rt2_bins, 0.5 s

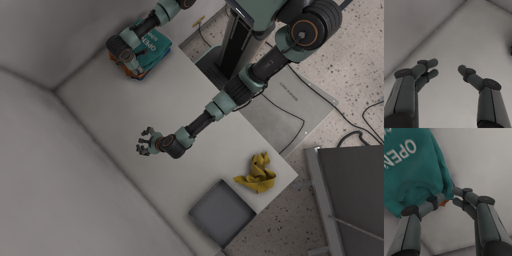R 419 -186 138, -10 5 -99, 31 95 1, 14, tips 0 -15 144, 12 16 146, -12 16 145. L 622 80 154, 37 -52 -77, -81 -58 0, 38, tips 0 28 146, 12 -27 146, -12 -27 147. Base. Camera 512 272 1322, -7 -7 -99, -74 67 0

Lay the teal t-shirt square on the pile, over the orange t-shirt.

0 139 135 112 133 124 123 215 128 125 129 128 130 129 128 130 129 128 128 128 128 128 128 178 128 128 128 128 128 128 128 128 128 128 128 128
